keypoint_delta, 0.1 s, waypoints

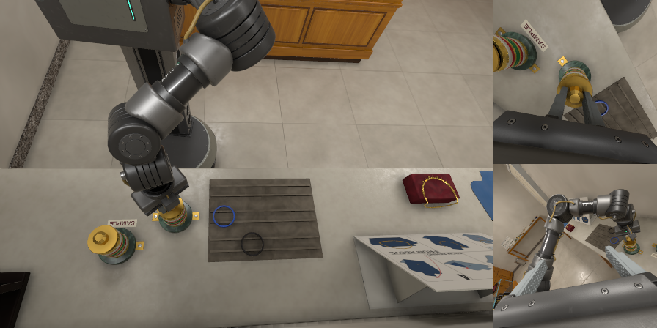R -287 251 477, 87 42 -26, -44 40 -81, 110. L -137 645 203, 0 100 0, 75 0 66, 29. Base. Camera 765, 8 89 45, 100 -9 0

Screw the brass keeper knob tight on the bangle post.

R500500500 L500500500517500515484500484 B500500500
